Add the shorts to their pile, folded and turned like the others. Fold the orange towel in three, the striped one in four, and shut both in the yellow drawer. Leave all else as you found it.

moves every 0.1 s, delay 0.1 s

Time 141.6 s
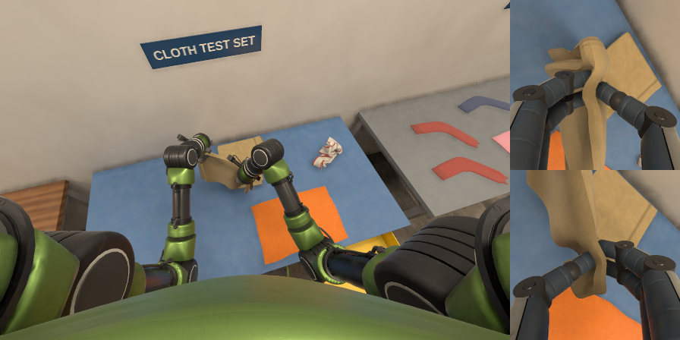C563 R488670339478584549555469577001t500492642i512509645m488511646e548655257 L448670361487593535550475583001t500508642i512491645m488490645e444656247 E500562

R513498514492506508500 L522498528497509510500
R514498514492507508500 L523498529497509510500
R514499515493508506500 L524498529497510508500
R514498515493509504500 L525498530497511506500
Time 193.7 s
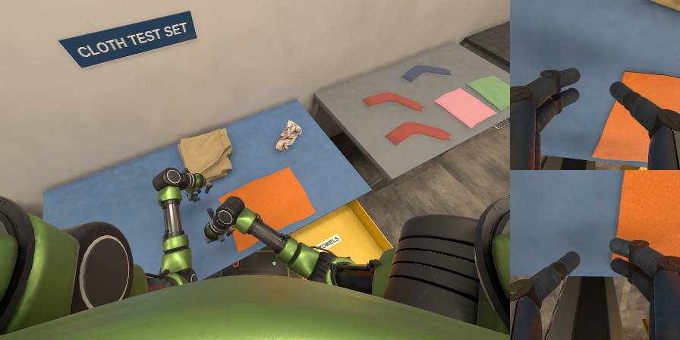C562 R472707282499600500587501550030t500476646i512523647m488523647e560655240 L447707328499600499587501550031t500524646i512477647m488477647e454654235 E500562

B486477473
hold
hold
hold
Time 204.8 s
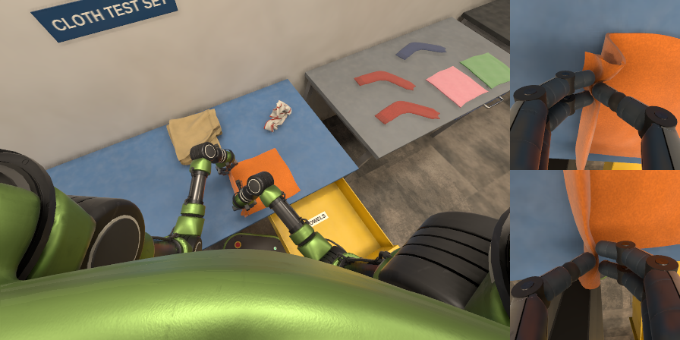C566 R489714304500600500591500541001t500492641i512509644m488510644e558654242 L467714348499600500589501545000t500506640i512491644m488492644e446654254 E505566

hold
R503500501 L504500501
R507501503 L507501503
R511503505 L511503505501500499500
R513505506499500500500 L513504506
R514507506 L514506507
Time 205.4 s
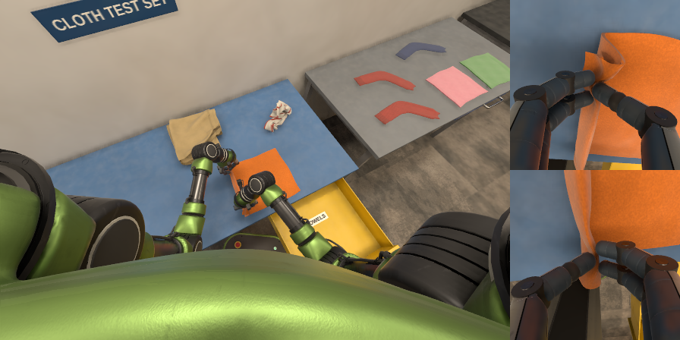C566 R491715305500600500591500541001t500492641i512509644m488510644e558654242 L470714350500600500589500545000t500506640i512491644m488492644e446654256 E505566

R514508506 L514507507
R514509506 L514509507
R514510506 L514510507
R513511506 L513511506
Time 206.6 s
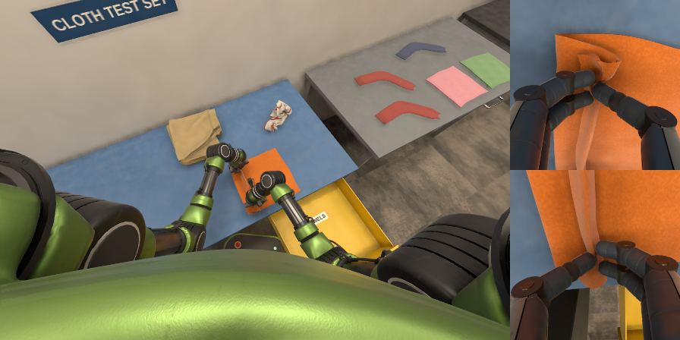C566 R501725310500600500591500542001t500492641i512509644m488510644e557654242 L480725355500600500589500545000t500506640i512491644m488492644e448654263 E505566

hold
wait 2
R502499500t500518491i500485494m500484494 L501499500t500484491i500516492m500515493
R503499500t500507497i500494498m500494498 L502499500t500495498i500506497m500505498
R504499501t500494503i500505502m500504502 L503499501t500508504i500495501m500494502
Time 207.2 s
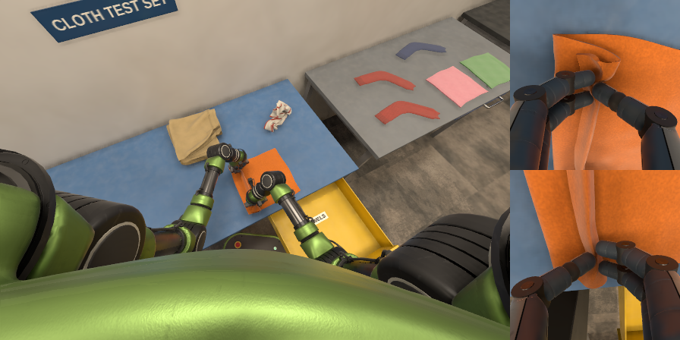C566 R501725310500600500591500542001t500492641i512509644m488510644e557654242 L480725355500600501589499545000t500506640i512491644m488492644e448654264 E505566

R504499501t500488504i500510502m500509502 L503499501t500513505i500490502m500489503
R504499501t500485504i500513502m500512502 L503499501t500517505i500487502m500486502
R504499501t500490502i500508501m500508501 L503499500t500511503i500492502m500492502
R503499501t500493501i500506501m500507501 L503499500t500508501i500493501m500493501
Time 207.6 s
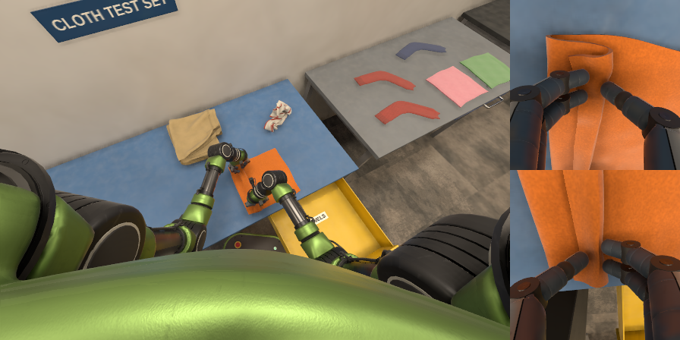C566 R503725311500600500591500542022t500480645i512519646m488519646e557654242 L481725356500600501589499545021t500520645i512482646m488481646e448653264 E505566

R503499501t500496500i500504500m500504500 L504499501i500496500m500496500
R504499501t500496500i500505500m500505500 L504499501t500504500i500495500m500495500
R504499501t500497500 L504499501i500497500m500497500
R504499501t500496500i500505500m500505500 L503499501t500504500i500495500m500495500
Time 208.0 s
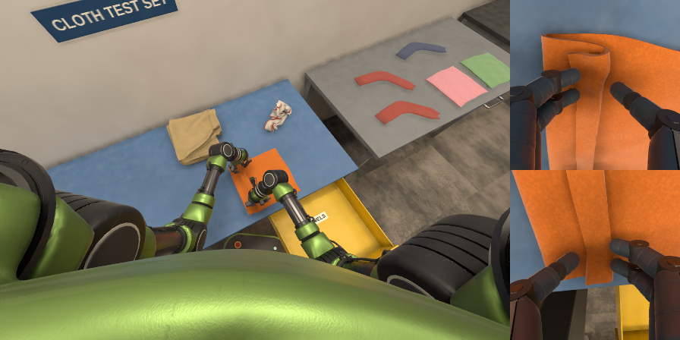C566 R504725311500600500591500542032t500475646i512524646m488524647e557654242 L482725356500600500589499545032t500525646i512476647m488476647e448653265 E505566

R504499501t500496500 L503499501i500497500m500497500
R504499501t500495500i500505500m500505500 L503499501t500505500i500495500m500495500
R504499501 L503499501t500503500i500497500m500497500
R504499501t500495500i500505500m500505500 L503499501t500505500i500494500m500495500
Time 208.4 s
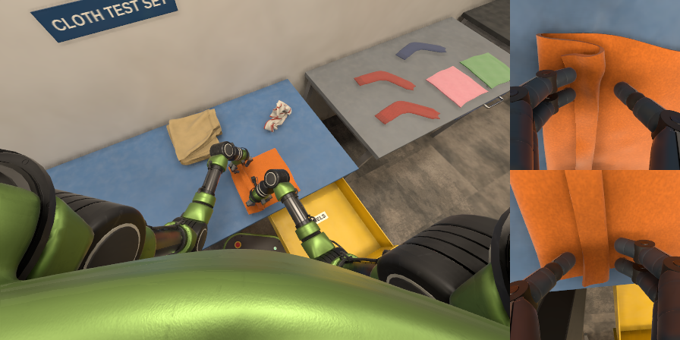C566 R505725312500600500591500542042t500470646i512529646m488529647e557654242 L483725357500600501589499545041t500530646i512472647m488472647e449653266 E505566

R504500501 L503499501i500496500
hold
Rt500499500
R500499500
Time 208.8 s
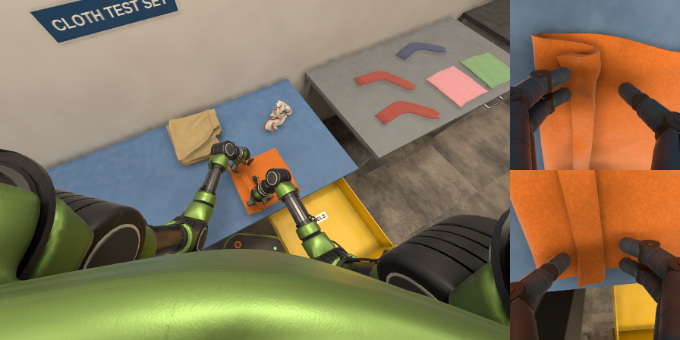C566 R506725312500600500591500542050t500466646i512533646m488533647e557654242 L484725357500600501589499545049t500534646i512468647m488468647e449653266 E505566

hold
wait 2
R499500499 L498499497i500499500m500499500
R498501499t500499500i500501500m500501500 L495499495t500501500m500498500
R496503499 L493500493
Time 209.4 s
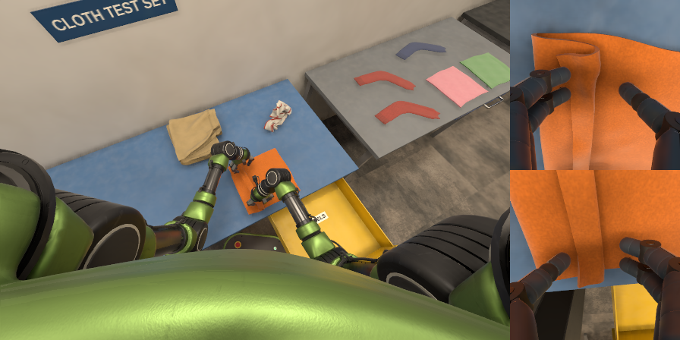C566 R506725312500600500591500542050t500466646i512533646m488533647e557654242 L484725357500600501589499545050t500534646i512467647m488467647e449653266 E505566

R496504499i500502500m500502500 L492500492t500502500i500498500
R497504499t500499500m500501500 L493501493
R498505500t500499500m500501500 L495502494m500499500
R499505500m500501500 L497505495
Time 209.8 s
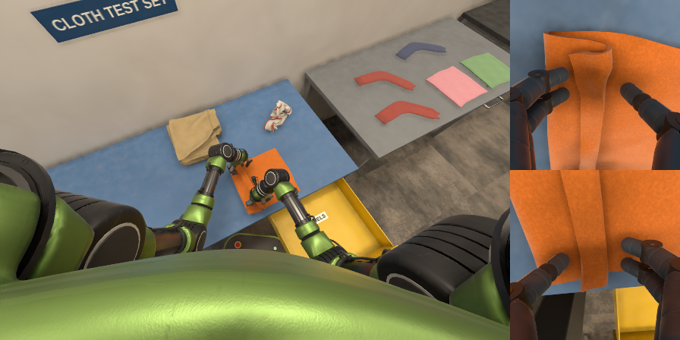C566 R505726312500600500591500542052t500465646i512534646m488534647e557654243 L481725355501600501589499545053t500535646i512466647m488466647e448654263 E505566

R499506500t500499500i500501500 L499507496t500501500i500499500m500499500
R499505500t500499500m500501500 L500508497m500499500
R500504500 L500508498
R502503501 L502505500
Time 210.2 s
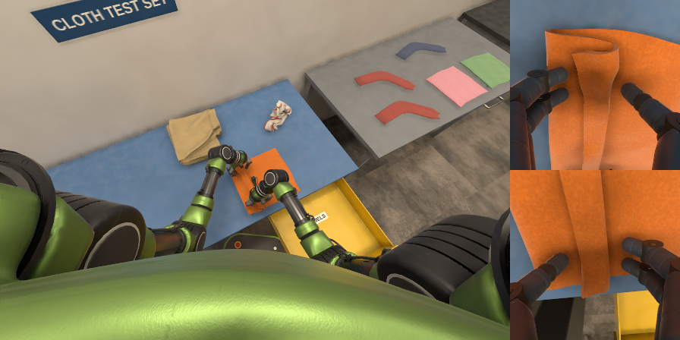C566 R505728313500600500591500542054t500464646i512535646m488535647e556654244 L481728354500600500589499545054t500536646i512465647m488465647e448654263 E505566

R504501502 L505503502
R507500503 L508501503
R508500504 L509500503
R510500504 L510499504
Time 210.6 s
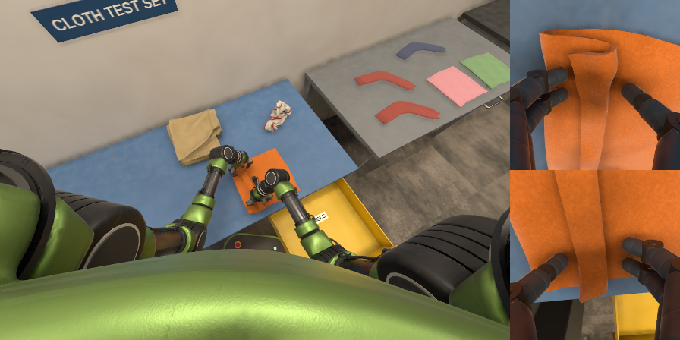C566 R506729314500600500591500542054t500464646i512535646m488535647e556654244 L483729355500600501589499545054t500536646i512465647m488465647e448653265 E505566

R511500504 L511499505
R511500504 L512499506
R512500505 L513500506
R512500506 L513500506
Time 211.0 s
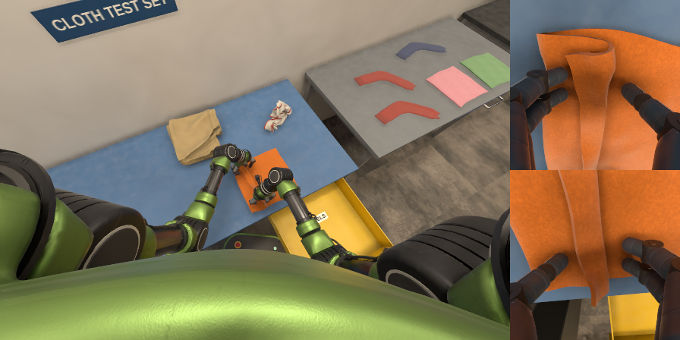C566 R510729315500600500591500542054t500464646i512535646m488535647e556654244 L487729357500600501589500545055t500536646i512465647m488465647e449653267 E505566

R512499506 L513500505
R512499505 L513499505
R511500505 L513499505
R511500504 L512499505
